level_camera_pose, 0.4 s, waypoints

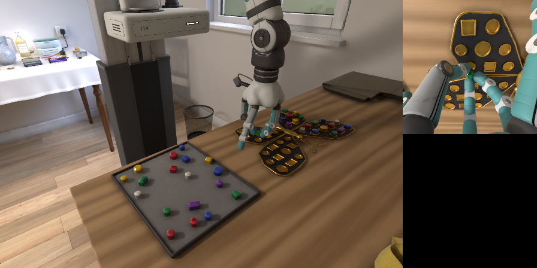R 157 345 586, 0 100 0, 95 0 -31, 12, tips 0 -13 147, 107 -35 134, 8 12 147, -9 11 147, -107 -35 133. Camera 385, -1 52 86, 100 2 0
R539586397500600500595500469012t500500500i500500500m500500500r500500500l500500500

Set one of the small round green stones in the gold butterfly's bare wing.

R539590397500600500595500469000t500503498m499498499r502497498l499499500
